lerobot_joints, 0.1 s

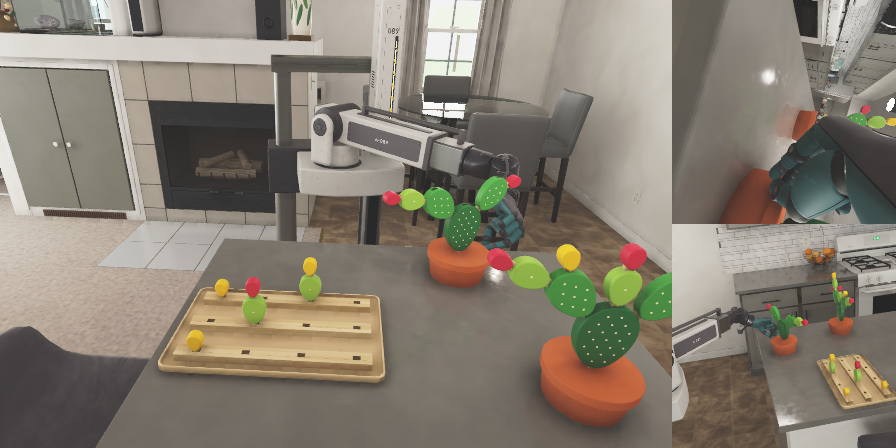R joints -42 86 69 -62 -67 11, 619 274 51, 35 -77 -53, 90 44 -4, 0, tips 16 43 121, 24 54 121, 7 52 122, -8 30 70, -18 31 63. Torso joints 625. Base. Camera 1416 -187 507, -89 12 -43, 13 99 2
{"j1.pos": -42.4, "j2.pos": 86.3, "j3.pos": 68.7, "j4.pos": -62.4, "j5.pos": -66.6, "j6.pos": 10.6, "grip.pos": 0, "thumb_x.pos": 15.7, "thumb_y.pos": 42.7, "thumb_z.pos": 120.7, "index_x.pos": 23.7, "index_y.pos": 53.5, "index_z.pos": 120.8, "middle_x.pos": 6.8, "middle_y.pos": 51.6, "middle_z.pos": 122.0, "ring_x.pos": -7.8, "ring_y.pos": 29.8, "ring_z.pos": 70.2, "little_x.pos": -17.5, "little_y.pos": 30.7, "little_z.pos": 63.1, "t1.pos": 624.9, "forward.pos": 0.0, "left.pos": 0.0, "turn_left.pos": 0.0}

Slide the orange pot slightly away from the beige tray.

{"j1.pos": -40.9, "j2.pos": 86.3, "j3.pos": 64.5, "j4.pos": -62.5, "j5.pos": -66.1, "j6.pos": 10.4, "grip.pos": 0, "thumb_x.pos": 15.5, "thumb_y.pos": 44.6, "thumb_z.pos": 120.0, "index_x.pos": 23.3, "index_y.pos": 52.6, "index_z.pos": 120.8, "middle_x.pos": 6.0, "middle_y.pos": 49.7, "middle_z.pos": 122.0, "ring_x.pos": -8.8, "ring_y.pos": 29.8, "ring_z.pos": 69.9, "little_x.pos": -17.0, "little_y.pos": 31.1, "little_z.pos": 64.2, "t1.pos": 624.9, "forward.pos": 0.0, "left.pos": 0.1, "turn_left.pos": 0.0}
